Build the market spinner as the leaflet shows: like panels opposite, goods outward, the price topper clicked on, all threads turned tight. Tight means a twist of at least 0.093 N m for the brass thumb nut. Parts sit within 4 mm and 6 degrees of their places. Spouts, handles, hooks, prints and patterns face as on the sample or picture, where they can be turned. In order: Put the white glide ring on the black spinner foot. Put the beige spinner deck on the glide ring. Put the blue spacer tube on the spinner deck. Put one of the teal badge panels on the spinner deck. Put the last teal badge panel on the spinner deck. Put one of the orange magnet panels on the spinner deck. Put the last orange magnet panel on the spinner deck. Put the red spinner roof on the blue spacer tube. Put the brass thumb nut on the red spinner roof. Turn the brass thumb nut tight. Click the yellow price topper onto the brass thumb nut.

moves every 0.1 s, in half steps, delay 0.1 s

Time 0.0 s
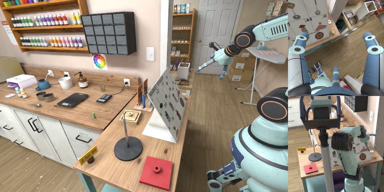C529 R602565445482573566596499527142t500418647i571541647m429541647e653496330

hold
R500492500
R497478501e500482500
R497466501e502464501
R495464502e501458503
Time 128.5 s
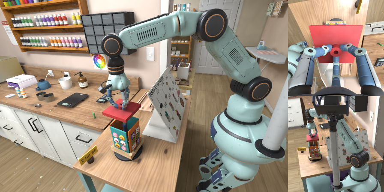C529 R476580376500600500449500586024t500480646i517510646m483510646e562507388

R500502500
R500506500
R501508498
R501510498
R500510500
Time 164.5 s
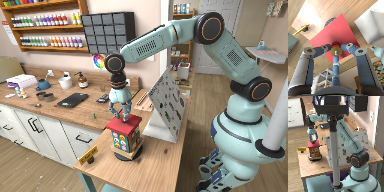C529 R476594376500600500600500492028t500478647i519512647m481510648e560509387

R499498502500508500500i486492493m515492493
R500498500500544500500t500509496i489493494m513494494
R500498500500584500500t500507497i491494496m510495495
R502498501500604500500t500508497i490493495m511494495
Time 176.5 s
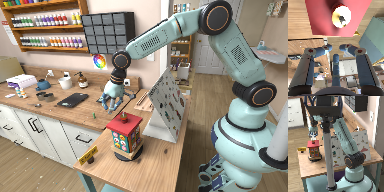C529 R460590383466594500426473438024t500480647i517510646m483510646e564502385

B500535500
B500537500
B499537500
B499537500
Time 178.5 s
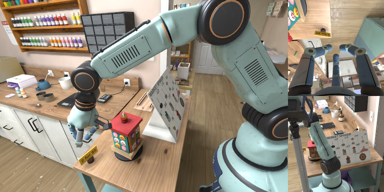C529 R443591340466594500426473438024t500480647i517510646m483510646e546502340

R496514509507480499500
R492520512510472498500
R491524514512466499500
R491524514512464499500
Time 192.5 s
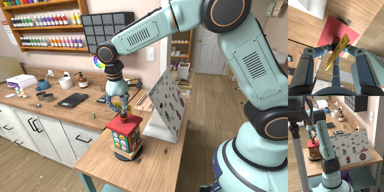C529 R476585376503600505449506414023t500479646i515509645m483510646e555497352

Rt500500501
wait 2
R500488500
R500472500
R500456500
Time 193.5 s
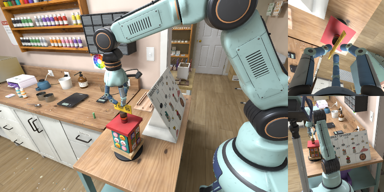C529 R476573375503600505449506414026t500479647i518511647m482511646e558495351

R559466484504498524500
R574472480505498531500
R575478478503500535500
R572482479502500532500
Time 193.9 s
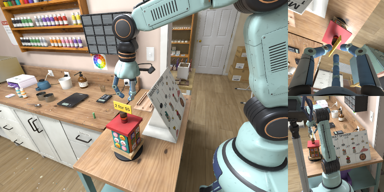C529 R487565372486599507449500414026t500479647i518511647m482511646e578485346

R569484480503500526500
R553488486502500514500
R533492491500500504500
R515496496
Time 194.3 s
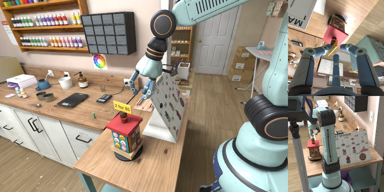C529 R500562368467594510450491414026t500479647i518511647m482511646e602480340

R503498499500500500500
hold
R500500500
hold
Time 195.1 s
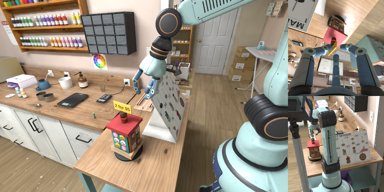C529 R502561368467594509450491414026t500479647i518511647m482511646e605480340

hold
hold
hold
hold
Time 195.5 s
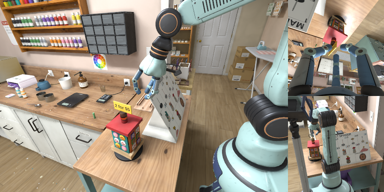C529 R502561368467594509450491414026t500479647i518511647m482511646e605480340

done
